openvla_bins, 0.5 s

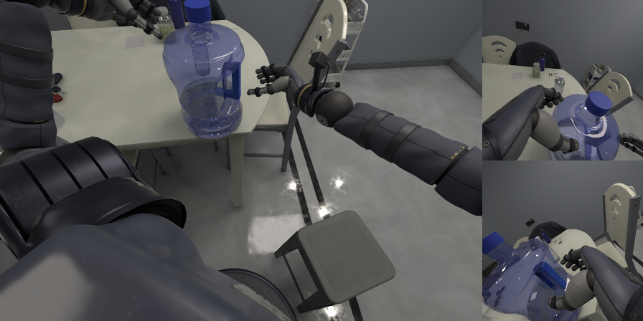R 42 -207 581, -90 -6 43, 30 -79 53, 67, tips 15 6 125, 21 88 126, 4 88 125, -12 89 122, -28 90 109. L -190 -306 488, 72 22 66, 25 80 -54, 81, tips 15 1 124, 21 -96 125, 4 -96 125, -12 -96 121, -28 -97 106. Camera 1314, 0 -57 -82

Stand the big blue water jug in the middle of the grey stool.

119 117 135 128 130 131 170 128 130 128 128 127 128 128 126 128 128 126 128 128 126 128 144 122 135 128 128 128 204 128 121 129 128 132 129 128 129 128 128 130 128 128 130 129
